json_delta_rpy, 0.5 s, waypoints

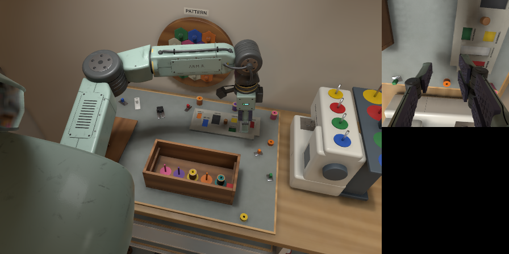R 697 -304 113, 1 -12 -99, 99 10 0, 40. Base. Camera 70 -277 788, 64 15 -76, 23 -97 0

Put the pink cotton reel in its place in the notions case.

{"arm": {"position": {"x": 139.8, "y": -100.4, "z": -48.8}, "rotation": {"roll": -5.9, "pitch": -1.0, "yaw": 4.4}}, "base": {"forward": -0.1, "left": -0.1, "turn_left": 0.0}}
